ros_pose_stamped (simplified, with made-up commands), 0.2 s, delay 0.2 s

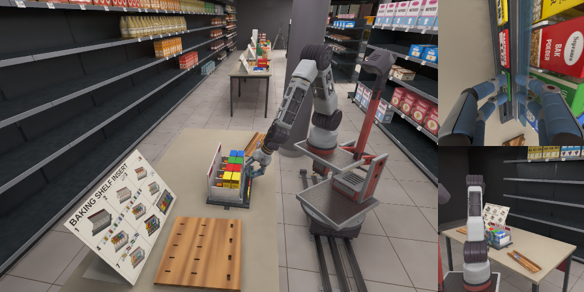R 835 13 58, 36 -29 -89, 68 -57 46, 12, tips 18 -14 146, 18 14 146, -18 15 147, -18 -14 146. Base. Camera 1408 766 747, -41 -77 -49, -87 48 -4
pose: {position: {x: 0.8352, y: 0.0135, z: 0.0580}, orientation: {x: 0.881, y: 0.410, z: 0.102, w: 0.214}}
gripper: {position: 0.0119}
thumb: {thumb_x: 0.0184, thumb_y: -0.0139, thumb_z: 0.1463}
index: {index_x: 0.0184, index_y: 0.0141, index_z: 0.1464}
middle: {middle_x: -0.0184, middle_y: 0.0146, middle_z: 0.1468}
ring: {ring_x: -0.0184, ring_y: -0.0138, ring_z: 0.1460}
base: {forward: 0.0000, left: 0.0000, turn_left: 0.000}

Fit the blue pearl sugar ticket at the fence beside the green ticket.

pose: {position: {x: 0.8324, y: 0.0160, z: 0.0698}, orientation: {x: 0.881, y: 0.410, z: 0.102, w: 0.214}}
gripper: {position: 0.0118}
thumb: {thumb_x: 0.0184, thumb_y: -0.0135, thumb_z: 0.1463}
index: {index_x: 0.0184, index_y: 0.0138, index_z: 0.1464}
middle: {middle_x: -0.0184, middle_y: 0.0147, middle_z: 0.1468}
ring: {ring_x: -0.0184, ring_y: -0.0136, ring_z: 0.1460}
base: {forward: 0.0001, left: 0.0002, turn_left: 0.000}
